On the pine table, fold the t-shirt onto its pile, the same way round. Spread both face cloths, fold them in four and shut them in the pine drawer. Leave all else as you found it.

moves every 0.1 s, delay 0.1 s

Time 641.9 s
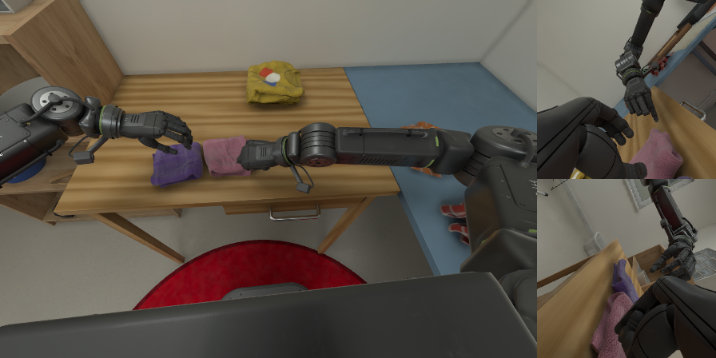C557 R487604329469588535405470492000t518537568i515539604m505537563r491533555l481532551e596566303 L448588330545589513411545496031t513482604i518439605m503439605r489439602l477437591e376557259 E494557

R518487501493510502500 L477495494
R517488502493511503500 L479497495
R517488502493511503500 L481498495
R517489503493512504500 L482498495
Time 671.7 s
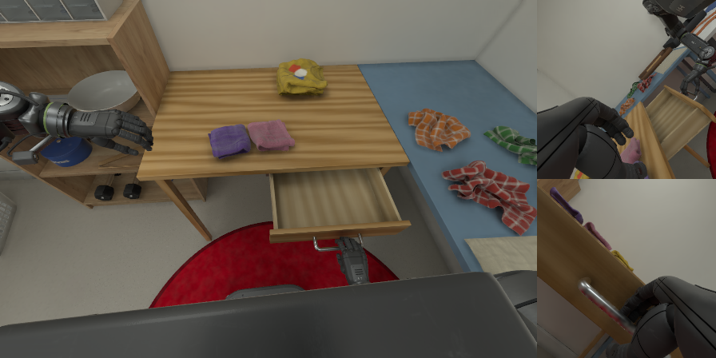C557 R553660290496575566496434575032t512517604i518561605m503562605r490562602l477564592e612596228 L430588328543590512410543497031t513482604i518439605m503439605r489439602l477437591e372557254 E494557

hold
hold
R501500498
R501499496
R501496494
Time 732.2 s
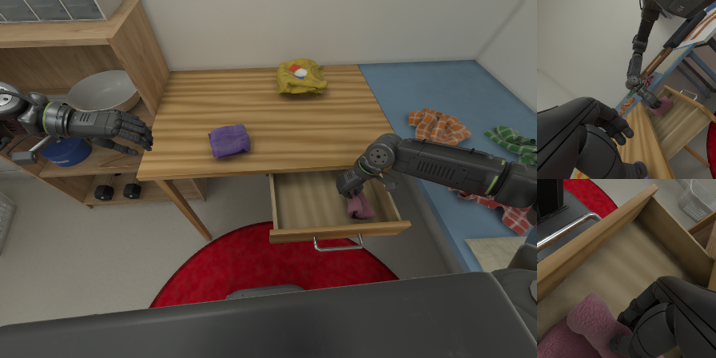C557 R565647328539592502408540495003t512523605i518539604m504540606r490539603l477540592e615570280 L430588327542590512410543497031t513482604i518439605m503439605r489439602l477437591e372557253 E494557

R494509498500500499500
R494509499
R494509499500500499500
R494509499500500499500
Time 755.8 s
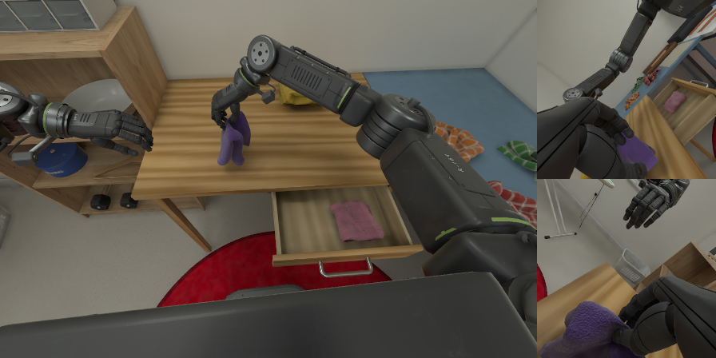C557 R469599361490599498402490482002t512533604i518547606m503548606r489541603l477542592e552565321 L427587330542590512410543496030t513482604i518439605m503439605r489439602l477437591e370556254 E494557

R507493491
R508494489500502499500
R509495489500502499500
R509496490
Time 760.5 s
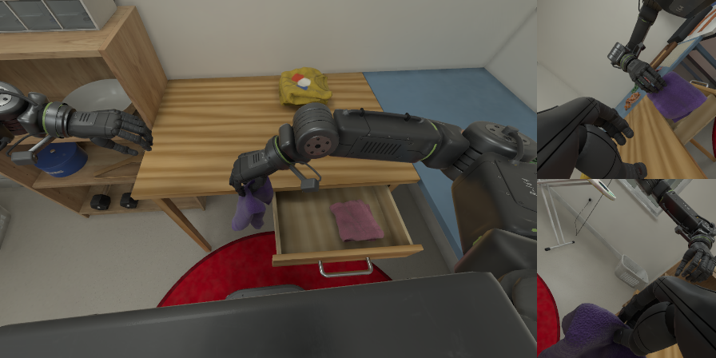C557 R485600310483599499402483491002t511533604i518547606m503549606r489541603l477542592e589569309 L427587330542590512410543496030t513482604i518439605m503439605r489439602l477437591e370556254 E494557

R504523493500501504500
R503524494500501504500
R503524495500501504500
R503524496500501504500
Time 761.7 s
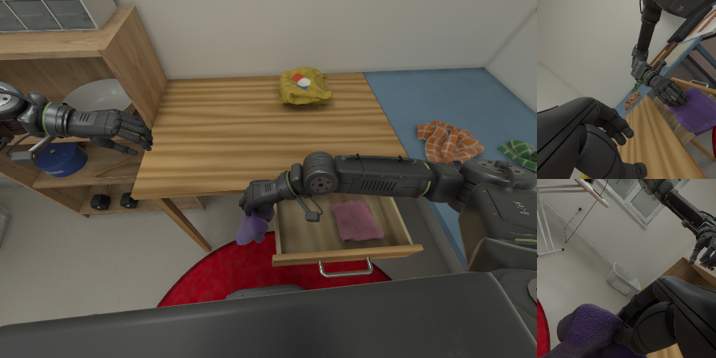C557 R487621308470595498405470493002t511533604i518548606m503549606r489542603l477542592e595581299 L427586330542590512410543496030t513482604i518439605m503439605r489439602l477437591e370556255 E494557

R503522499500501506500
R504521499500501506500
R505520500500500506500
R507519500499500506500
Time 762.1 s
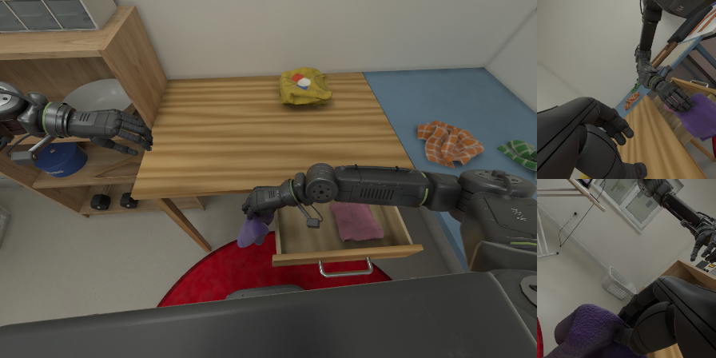C557 R488629308463593498407463493002t511534604i518548606m503549606r489542603l477542592e596584296 L427586330542590512410543496030t513482604i518439605m503439605r489439602l477437591e370556255 E494557

R510518501499500506500m501488495
R513518500500501506500
R514515500500500506500l500499500
R514513501500500505500i498480491m500488494
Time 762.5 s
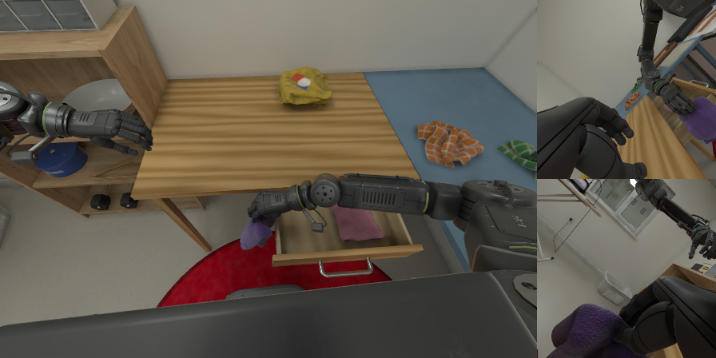C557 R491634308457590497410456494002t511534604i518548606m504549607r489542603l477542592e598587292 L427586330542590512410543496030t513482604i518439605m503439605r489439602l477437591e370556255 E494557

R511510501500500504500
R508508500500500503500
R505505500
Rt505528485
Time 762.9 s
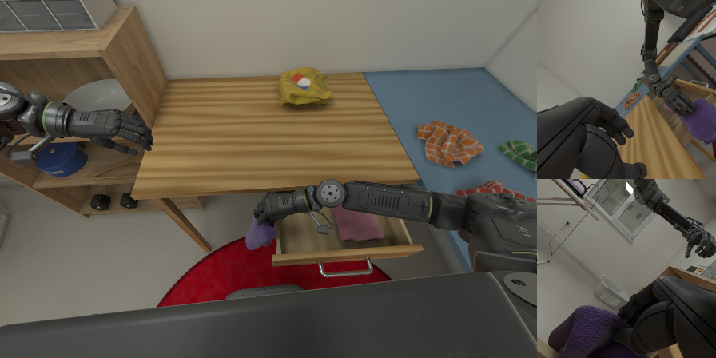C557 R496638307453588496412453493002t512534604i520547606m503549607r489542603l477541592e603590287 L429587328542590513410543495030t513482604i518439605m503439605r489439602l477437591e373556252 E494557

Rr501498499
hold
hold
hold
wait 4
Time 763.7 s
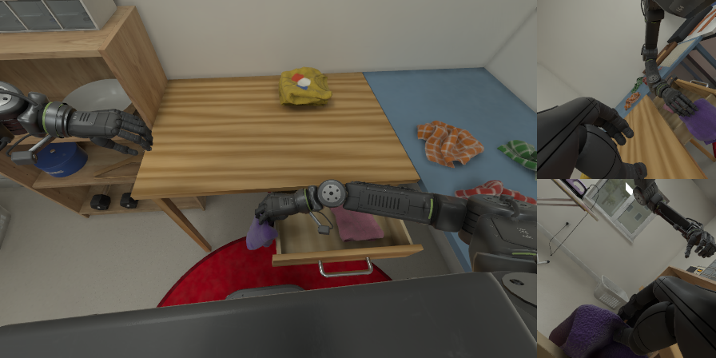C557 R494638309452588497412452494002t512534604i520547606m503549607r489541603l477541592e601590287 L427586330542590512410543496030t513482604i518439605m503439605r489439602l477437591e370556255 E494557

R502501499
R503501499
R505501500500500501500
R506501500
R507501500
R507501500500500501500
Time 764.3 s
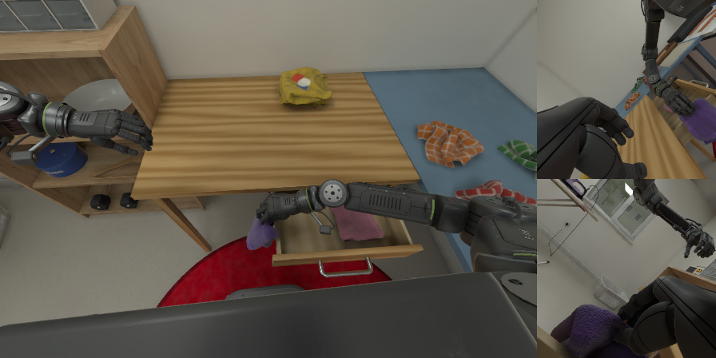C557 R495638309452588497413452494002t512534604i520547606m503549607r489541603l477541592e601590286 L427586330542590512410543496030t513482604i518439605m503439605r489439602l477437591e370556255 E494557

R508502500500500502500
R508502500
R509502500
R509502500500500501500
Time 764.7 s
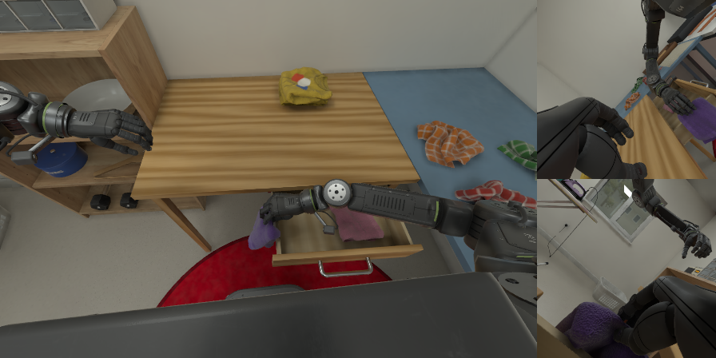C557 R497638309451587496413451494002t512534604i520547606m503549607r489541603l477541592e603590283 L426586330542590512410543496030t513482604i518439605m503439605r489439602l477437591e370556255 E494557

R508502500
R508501501500500501500
R508502500500500501500e504496497
R508502500
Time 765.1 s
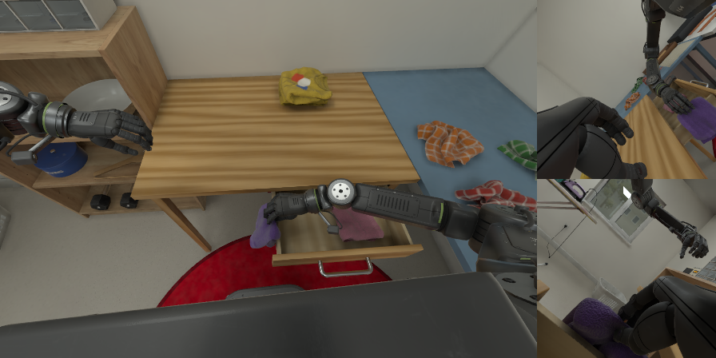C557 R500638309450586497414450494002t512534604i520547606m503549607r489542603l477541592e604590282 L426586330542590512410543496030t513482604i518439605m503439605r489439602l477437591e370556255 E494557

R508502500500500501500
R509502500
R509502500
R509503500500500501500
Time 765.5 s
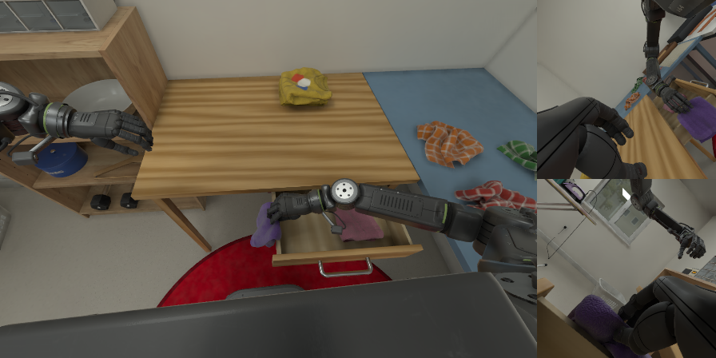C557 R502639309449586496414449494002t512534604i520547606m503549607r489542603l477541592e605590280 L427587330542590512410543496030t513482604i518439605m503439605r489439602l477437591e370556255 E494557

R509503500
R509502501
R509502500
R509503500
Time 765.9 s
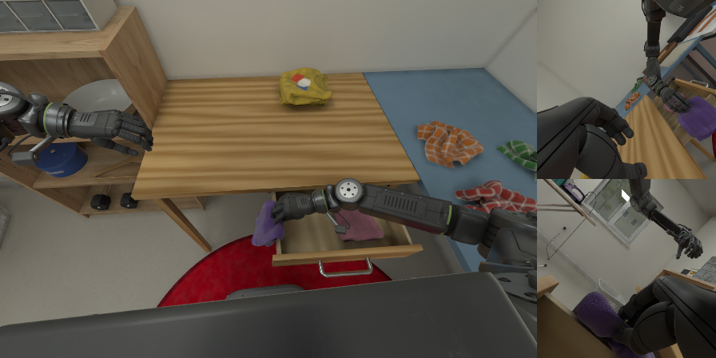C557 R505639310448585496415448494002t512534604i520547606m503550607r489542603l477541592e606590278 L427587330542590512410543496030t513482604i518439605m503439605r489439602l477437591e370556255 E494557

R508503500
R508503501
R508503500
R509503500t504527486
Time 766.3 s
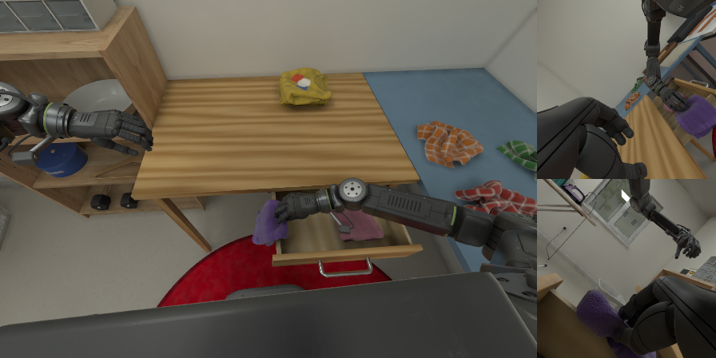C557 R507640310448585496415448494001t512535604i520547606m503550607r489542603l477541592e607589277 L427587330542590513410543496030t513482604i518439605m503439605r489439602l477437591e370556255 E494557

R509503500
R509503500
R508503501
R508504500
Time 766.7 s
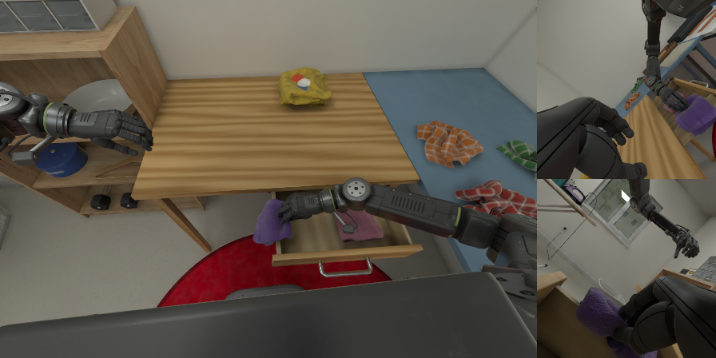C557 R510640310448585496415448494001t512535604i520547606m503550607r489542603l477541592e608589276 L427587330542590512410543496030t513482604i518439605m503439605r489439602l477437591e370556255 E494557

R508504500
R508503500
R508503500
R508503500
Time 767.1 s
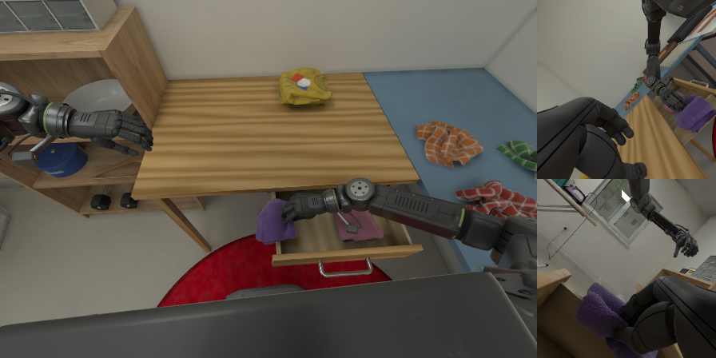C557 R515641309448585496415448493001t512535604i520547606m503550607r489542603l477541592e612588275 L429587328542590513410543495030t513482604i518439605m503439605r489439602l477437591e373556253 E494557

R508503500
R507503500
R507503500
R508503501
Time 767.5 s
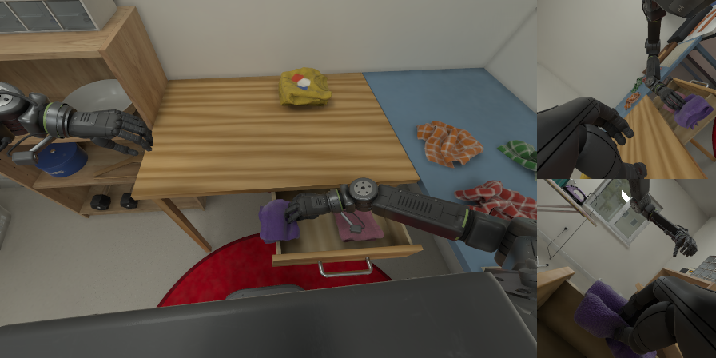C557 R517641310448585496415448493001t512535604i520547606m503549607r489542603l477541592e613588274 L429587328542590513410543495030t513482604i518439605m503439605r489439602l477437591e373556253 E494557

R508503501
R508503500
R508503500
R508503500
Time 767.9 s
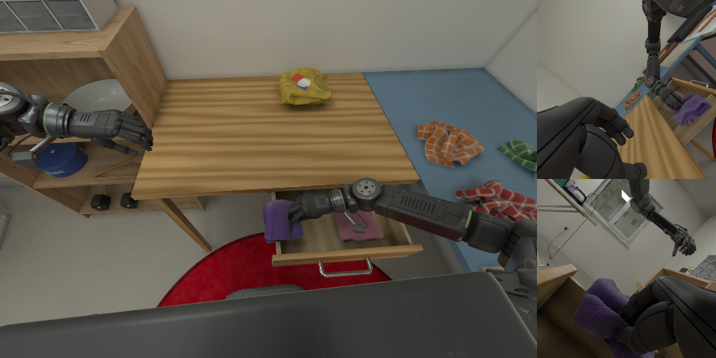C557 R520642310448585496415448493001t512535604i520547606m503549607r489541603l477541592e613588273 L429587328542590513410543495030t513482604i518439605m503439605r489439602l477437591e373556253 E494557

R508503500
R507503500
R507503500
R507503500
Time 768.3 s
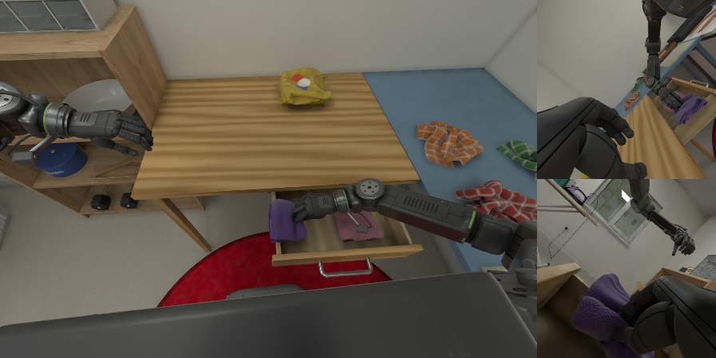C557 R522643310448585496415448493001t512535604i520547606m503549607r489541603l477541592e614587272 L429587328542590513410543495030t513482604i518439605m503439605r489439602l477437591e373556253 E494557

R507503500
R507503500
R505502500
R504502500
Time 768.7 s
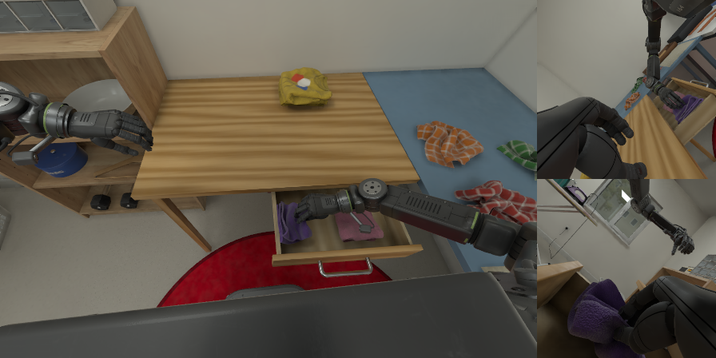C557 R524643311448585496415448493001t512535604i520547606m503549607r489541603l477541592e614587271 L429587328542590513410543495030t513482604i518439605m503439605r489439602l477437591e373556253 E494557

hold
hold
hold
hold
hold
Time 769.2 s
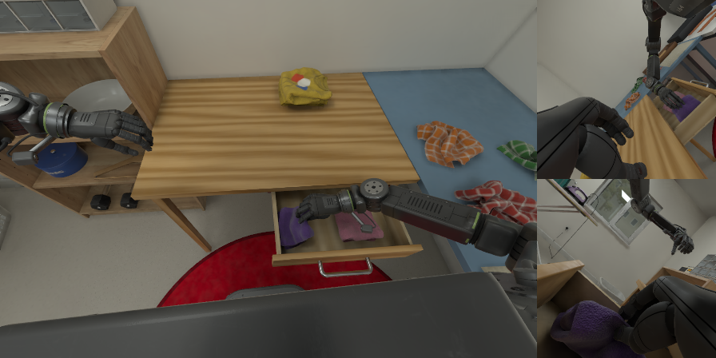C557 R525644311448585496415448493001t512535604i520547606m503549607r489541603l477541592e615587271 L429587328542590513410543495030t513482604i518439605m503439605r489439602l477437591e373556253 E494557

hold
R499501499
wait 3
R501501500
R503501500
R504501500
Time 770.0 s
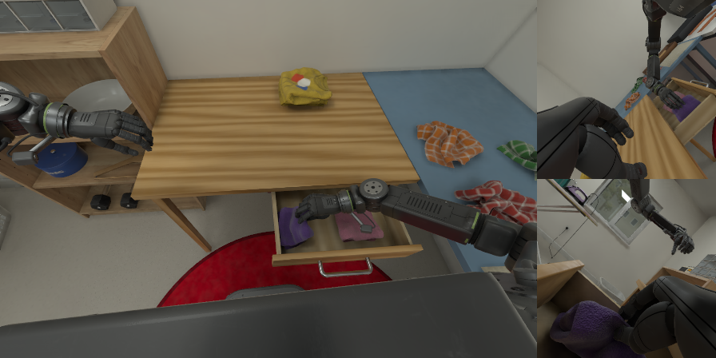C557 R525644311448585496415448493001t512535604i520547606m503549607r489541603l477541592e614587271 L429587328542590513410543495030t513482604i518439605m503439605r489439602l477437591e373556253 E494557

R506502500
R507503500e503494501
R508504500500501499500
R508504501
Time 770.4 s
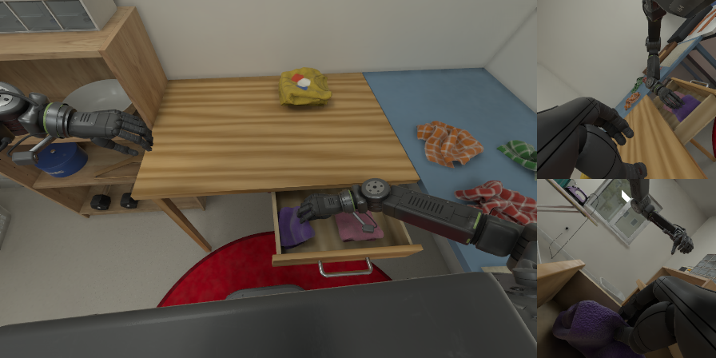C557 R526644311448585496415448493001t512535604i520547606m503549607r489541603l477541592e615586270 L429587328542590513410543495030t513482604i518439605m503439605r489439602l477437591e373556253 E494557

R508504500
R508504500500500498500
R508504500
R508505500500500497500
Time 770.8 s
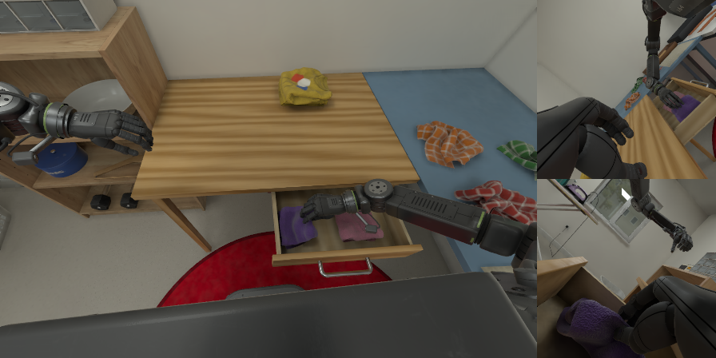C557 R529645311449586496414449494001t512535604i520547606m503549607r489541603l477541592e616585270 L429587328542590513410543495030t513482604i518439605m503439605r489439602l477437591e373556253 E494557

R508505501
R508505500501500498500
R508505500501500498500
R508505500500500497500
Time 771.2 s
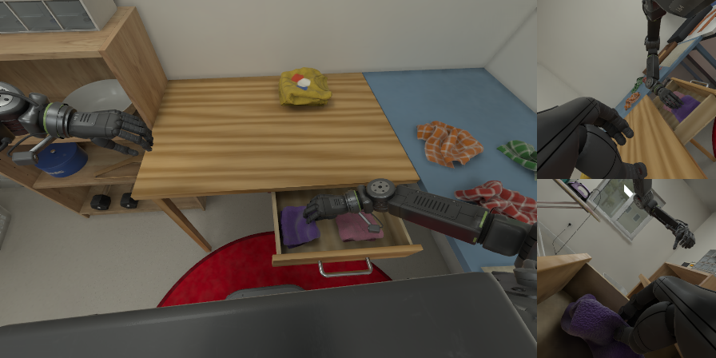C557 R532647312451587496413451494001t512535604i520547606m503549607r489541603l477541592e616584270 L429587328542590513410543495030t513482604i518439605m503439605r489439602l477437591e373556253 E494557

R507505500500500497500
R507505500500500497500
R507506500500500497500
R507506500500500496500
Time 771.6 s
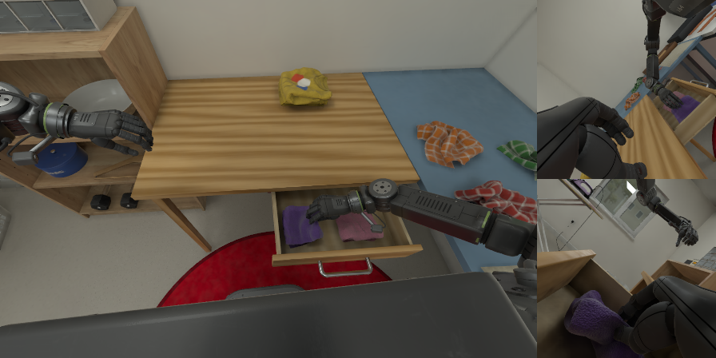C557 R534648312454589496411454494001t512535604i520547606m503549607r489541603l477541592e616584270 L429587328542590513410543495030t513482604i518439605m503439605r489439602l477437591e373556253 E494557

R507506500501500496500
R507506500501500496500
R506507500501500496500
R506507500500500495500
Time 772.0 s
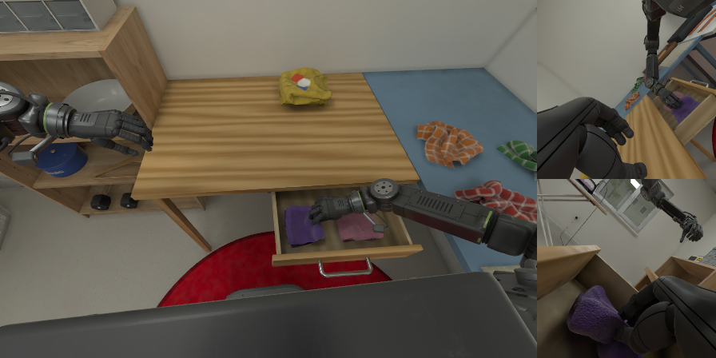C557 R536650312458591497410458493001t512535604i520547606m503549607r489541603l477541592e617583270 L429587328542590513410543495030t513482604i518439605m503439605r489439602l477437591e373556253 E494557

R505508500500500495500
R505508500500500495500
R504508500501500495500
R504508499501500495500
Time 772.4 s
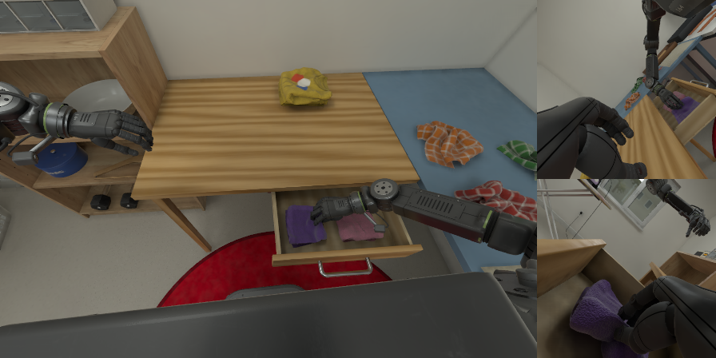C557 R538652312463593497408463493001t512535604i520547606m503549607r489541603l477541592e617583271 L429587328542590513410543495030t513482604i518439605m503439605r489439602l477437591e373556253 E494557

R503508499501500496500
R503508499500500496500
R502507500500500496500
R501506500
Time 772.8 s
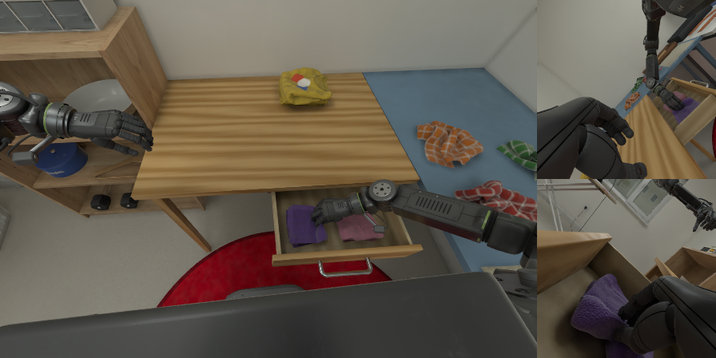C557 R539654312467594498406467493001t512535604i520547606m503549607r489541603l477541592e617583271 L429587328542590513410543495030t513482604i518439605m503439605r489439602l477437591e373556253 E494557

R501505500
R501504499500500499500
hold
hold
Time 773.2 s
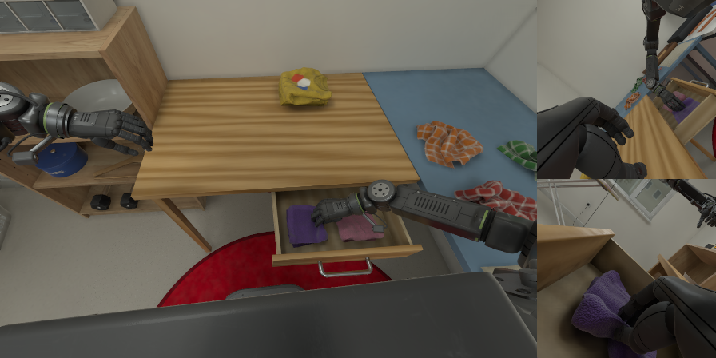C557 R540656313470595498405470493001t512535604i520547606m503549607r489541603l477541592e616583272 L429587328542590513410543495030t513482604i518439605m503439605r489439602l477437591e373556253 E494557

hold
Rt504523488i497484493m501490495r500501500l499502500
R501501499500500499500t502507496i498497498m500500498r499508501l498507501
R502501499t500488501i498511500m500510499r500516500l498519501
R503500499500500498500t499481501i497516500m500514499r500518500l501518500
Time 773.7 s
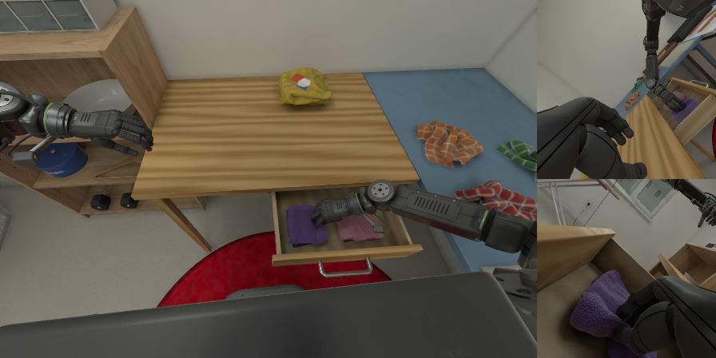C557 R540656312470595498405470493002t513534603i521547606m503550606r489545603l476545592e616583272 L429587328542590513410543495030t513482604i518439605m503439605r489439602l477437591e373556253 E494557

R503499500t500479501i498517499m500513499r501512499l501515499
R504498500501500498500t500487500i498511499m500510499r501509499
R504498500501500498500t500496500i498504500m500503500l500506500
R504498500501500497500i499500500m500499500r500504500
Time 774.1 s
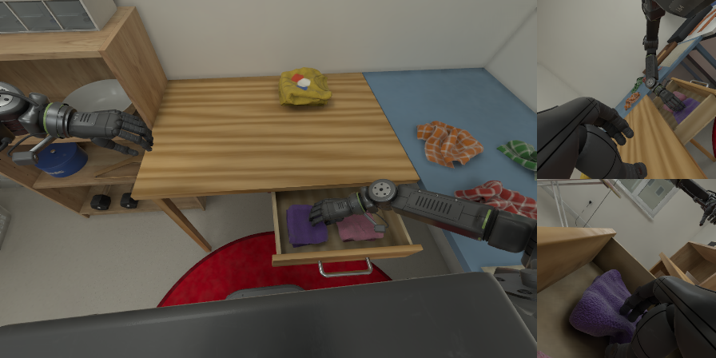C557 R541656312472596498404472493036t512515604i518564605m503564605r490560602l476562592e617582271 L429587328542590513410543495030t513482604i518439605m503439605r489439602l477437591e373556253 E494557

R504498500
R504498500500500498500
hold
R502500499500500499500
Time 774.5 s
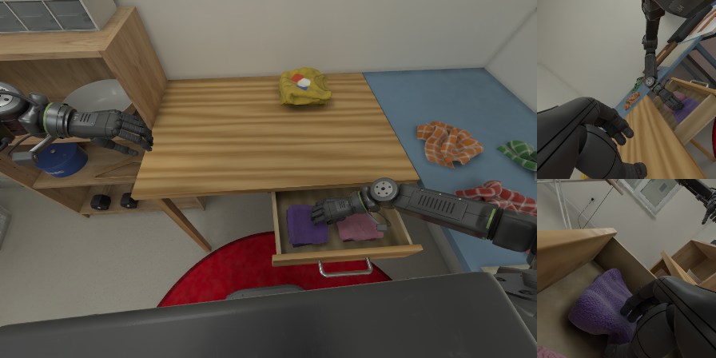C557 R542655313475597498404475493036t512515605i517564605m503563605r490564602l477566592e618580271 L429587328542590513410543495030t513482604i518439605m503439605r489439602l477437591e373556253 E494557

R501500499
hold
hold
hold
R501499500
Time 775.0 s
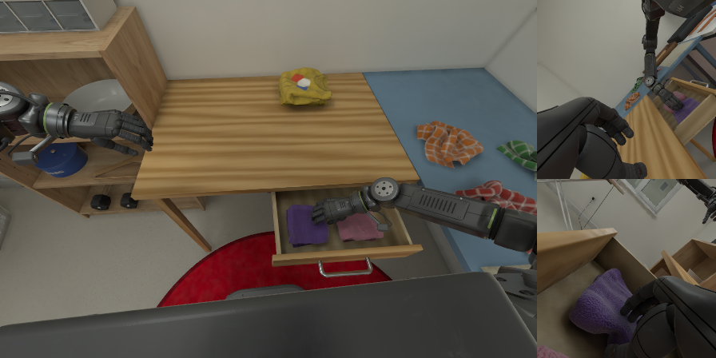C557 R543654313475597498403475493035t513515605i517564605m503563605r490564602l477566592e618580271 L429587328542590513410543495030t513482604i518439605m503439605r489439602l477437591e373556253 E494557

R501497499
R502494499
R502491499
R503488500
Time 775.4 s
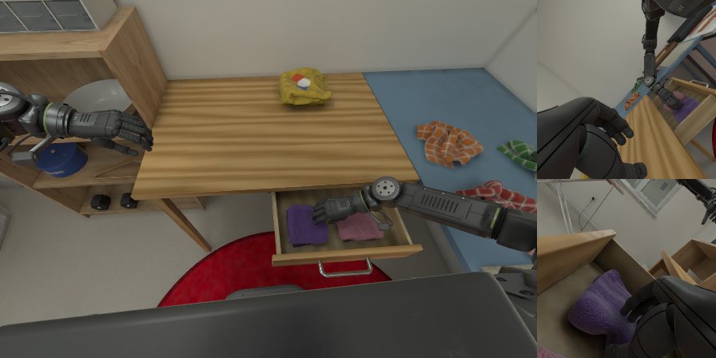C557 R543653313476597498403475493035t513515605i517564605m503563605r490564602l477566592e618579271 L429587328542590513410543495030t513482604i518439605m503439605r489439602l477437591e373556253 E494557

R503485500
R504484499
R505483499
R505483498
